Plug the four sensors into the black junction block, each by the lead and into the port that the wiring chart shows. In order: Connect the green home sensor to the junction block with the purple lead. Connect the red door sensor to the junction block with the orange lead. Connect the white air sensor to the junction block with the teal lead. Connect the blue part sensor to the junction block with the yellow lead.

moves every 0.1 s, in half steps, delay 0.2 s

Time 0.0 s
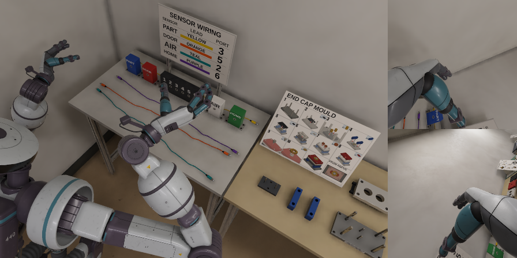C553 R499661411519489598596480479119t521486652i530630654m506630655e521756312 L367713516578488561561490421119t521513652i530370654m506370654e287818457

hold
Li499500500m500502500
Li497500500m500524498
Li494500500m500554482
Li493500499m502566454
Lm503547449
Lm502519464
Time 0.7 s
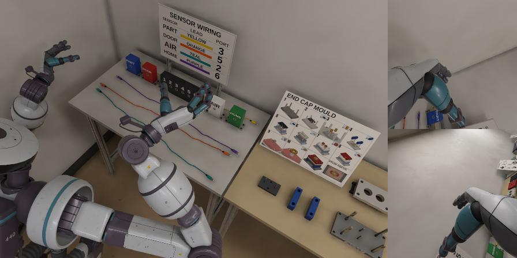C553 R499661411519489598596480479119t521486652i530630654m506630655e521756312 L367713516578488561561490421101t521514652i525371653m506413644e287818457

Lm501505486
Lm500502492
Lm500500494
Ri499500500m500498500
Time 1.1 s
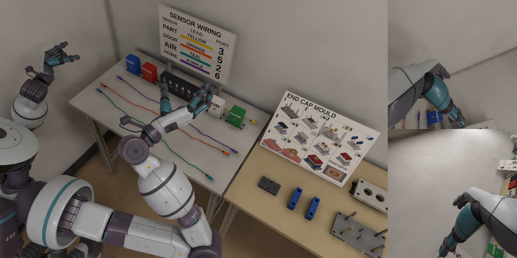C553 R499661411519489598596480479119t521486652i530630654m506630655e521756312 L367713516578488561561490421083t521514652i522374654m508446598e287818457

Ri497500500m500476498
Ri494500500m501446482
Ri493500499m502434454
Rm502453449
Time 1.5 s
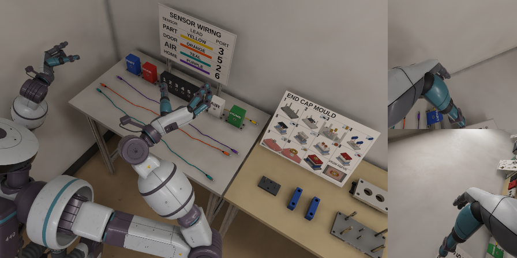C553 R499661411519489598596480479115t521486652i528629654m506614653e521756312 L367713516578488561561490421083t521514652i522374654m508445593e287818457

Rm502480464
hold
Rm500498492
Rm500500494
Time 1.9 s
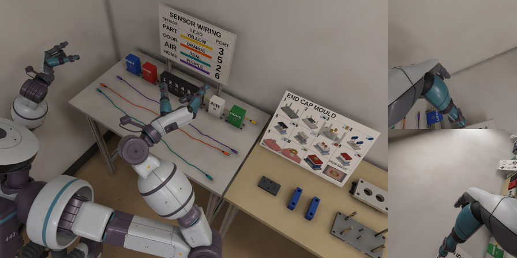C553 R499661411519489598596480479083t521486652i522626654m508555600e521756312 L367713516578488561561490421083t521514652i522374654m508445593e287818457

B500498498
B501494493
B501488486
B502481479
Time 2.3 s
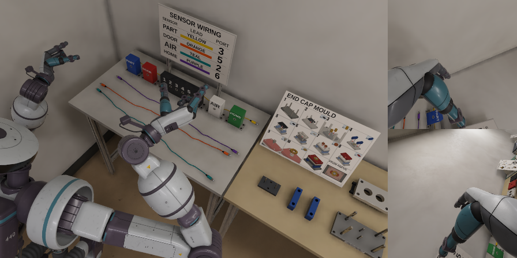C553 R499660410519489598596480479083t521486652i522625654m508554593e521756310 L367713516578488561560490421083t521514652i522374654m508445593e289818458

B502475473
B503470468
B503467465
B503465462
